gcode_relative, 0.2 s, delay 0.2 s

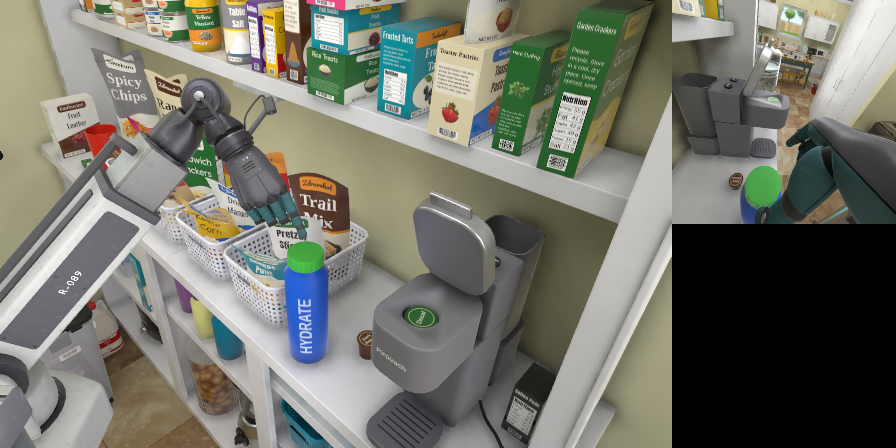R 215 -486 330, 17 -38 -91, -91 -40 0, 56, tips 15 -4 122, 16 99 120, 7 36 87, -9 32 78, -18 32 70. Camera -453 -564 753, 84 0 -55, 1 -100 1

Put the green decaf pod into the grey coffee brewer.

M2
